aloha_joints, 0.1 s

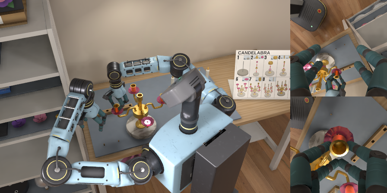R joints 108 7 -105 67 111 -87 46, 524 -9 217, -1 -2 -100, 98 19 -1, 22, tips 19 -18 130, 19 20 130, -19 5 126, -19 -5 126. L joints 125 62 -90 115 -61 104 93, 383 221 359, 6 -9 -99, 81 58 -1, 65, tips 18 40 131, 19 -41 131, -19 -40 131, -19 40 131. Torso joints 647. Base. Camera -411 583 1285, 57 -47 -68, -65 -76 -3
[2.182, 1.083, -1.579, 2.004, -1.071, 1.811, 1.631, 0.58, 0.018, 0.040, 0.131, 0.019, -0.041, 0.131, -0.019, -0.040, 0.131, -0.019, 0.040, 0.131, 1.879, 0.129, -1.831, 1.173, 1.932, -1.518, 0.797, 0.20, 0.019, -0.018, 0.130, 0.019, 0.020, 0.130, -0.019, 0.005, 0.126, -0.019, -0.005, 0.126, 0.647, 0.000, 0.000, 0.000]

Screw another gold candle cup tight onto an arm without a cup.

[2.182, 1.082, -1.578, 2.003, -1.071, 1.812, 1.631, 0.59, 0.019, 0.041, 0.131, 0.019, -0.041, 0.131, -0.019, -0.040, 0.131, -0.019, 0.040, 0.131, 1.927, 0.136, -1.886, 1.230, 1.991, -1.481, 1.404, 0.07, 0.018, 0.007, 0.118, 0.019, -0.019, 0.108, -0.019, -0.019, 0.110, -0.019, 0.019, 0.110, 0.646, 0.000, 0.000, 0.000]
